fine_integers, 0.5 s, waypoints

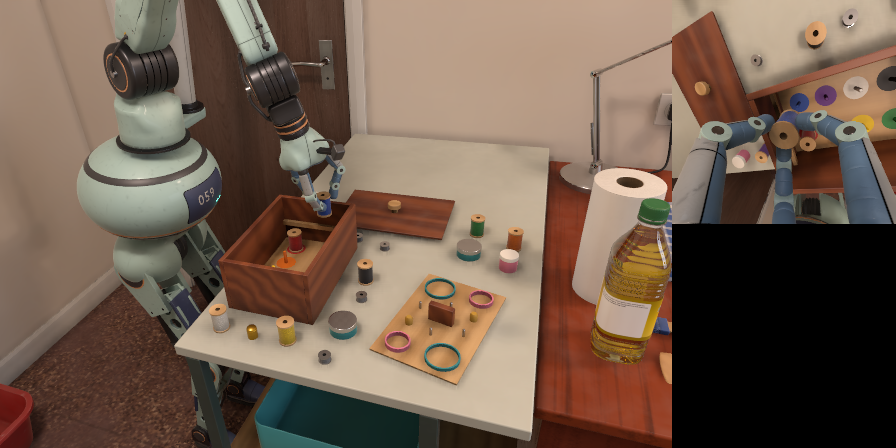R 430 -103 939, 21 17 -96, -73 -63 -27, 25, tips 0 -20 145, 20 11 146, -17 10 146. Base. Camera 794 -931 1426, -33 79 -52, 94 34 -7
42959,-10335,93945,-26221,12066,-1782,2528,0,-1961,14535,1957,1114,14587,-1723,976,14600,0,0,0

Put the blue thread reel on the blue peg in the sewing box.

42843,-10293,87040,-26047,12363,-1902,1087,0,-1302,14268,766,581,14084,-523,676,14100,-19,0,0
